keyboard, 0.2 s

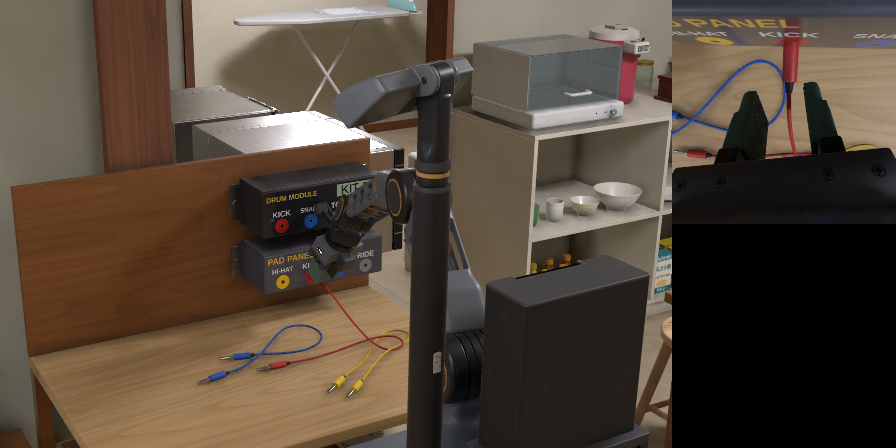R -26 847 2143, -35 84 41, 76 1 65, 34. Base. Camera 987, 0 33 95, 100 0 0

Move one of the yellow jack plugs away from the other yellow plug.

> d9 r1 s23 k1 q12 l1
